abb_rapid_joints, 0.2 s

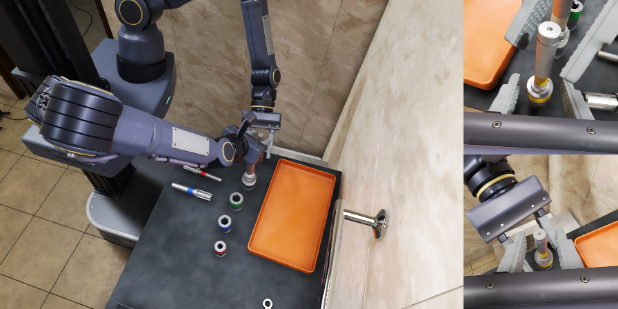R joints 15 45 18 111 69 20 40, 498 -26 106, 31 75 -59, 92 -39 0, 36. L joints 4 60 8 100 70 29 33, 498 -27 36, 16 -80 -58, -98 -20 1, 50. Torso joints 504. Camera 587 -566 844, -17 53 -83, 95 31 0
T_ROB_R: MoveAbsJ [14.8,45.0,18.0,111.1,69.3,19.8,40.0], vmax, fine, tool0;
T_ROB_R: g_MoveTo 36.4;
T_ROB_L: MoveAbsJ [4.5,59.6,7.6,100.1,70.5,29.3,32.9], vmax, fine, tool0;
T_ROB_L: g_MoveTo 50.1;
Set_torso [503.6];

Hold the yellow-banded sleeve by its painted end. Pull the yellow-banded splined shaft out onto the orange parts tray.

T_ROB_R: MoveAbsJ [15.0,45.1,18.2,111.1,69.6,19.6,39.7], vmax, fine, tool0;
T_ROB_L: MoveAbsJ [4.5,59.6,7.6,100.1,70.5,29.3,32.8], vmax, fine, tool0;
